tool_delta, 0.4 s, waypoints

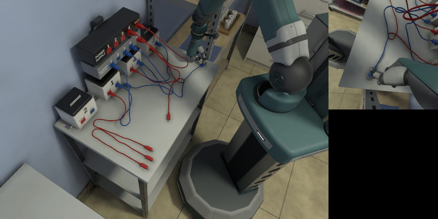R 224 815 889, 52 80 29, -70 60 -39, 0, tips 60 54 111, 21 45 120, 6 40 64. Base. Camera 841, 4 82 56, 100 -5 0

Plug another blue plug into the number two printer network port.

R516521469t500500499i500500500m500500500 B500500500
